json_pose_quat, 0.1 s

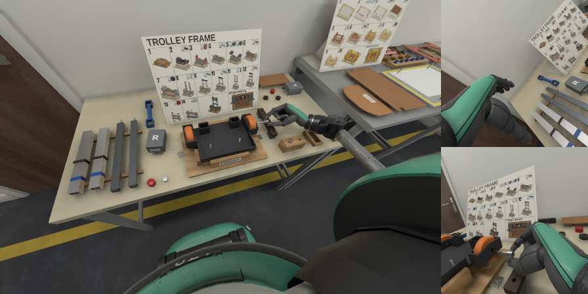R 478 -351 820, 18 84 -50, 93 2 37, 3, tips 16 34 124, 16 59 124, 6 45 62, -10 43 56, -22 42 51. L 467 329 1062, 23 -11 -97, -87 41 -26, 96, tips 15 12 123, 21 -106 124, 4 -106 125, -13 -107 122, -28 -104 102. Base. Head -17 47. Camera 145 -24 1244, 51 -20 -83, -29 -95 5
{"right": {"position": [0.478, -0.351, 0.820], "rotation": [0.219, -0.540, -0.679, -0.447], "gripper": 0.003, "thumb": [0.016, 0.034, 0.124], "index": [0.016, 0.059, 0.124], "middle": [0.006, 0.045, 0.062], "ring": [-0.010, 0.043, 0.056], "little": [-0.022, 0.042, 0.051]}, "left": {"position": [0.467, 0.329, 1.062], "rotation": [0.067, -0.531, 0.837, -0.110], "gripper": 0.096, "thumb": [0.015, 0.012, 0.123], "index": [0.021, -0.106, 0.124], "middle": [0.004, -0.106, 0.125], "ring": [-0.013, -0.107, 0.122], "little": [-0.028, -0.104, 0.102]}, "base": [0.000, 0.000, 0.000], "head": [-0.303, 0.827]}

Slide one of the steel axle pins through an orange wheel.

{"right": {"position": [0.478, -0.349, 0.821], "rotation": [0.209, -0.536, -0.678, -0.457], "gripper": 0.000, "thumb": [0.017, 0.045, 0.121], "index": [0.018, 0.049, 0.121], "middle": [0.006, 0.045, 0.063], "ring": [-0.011, 0.042, 0.056], "little": [-0.021, 0.041, 0.051]}}
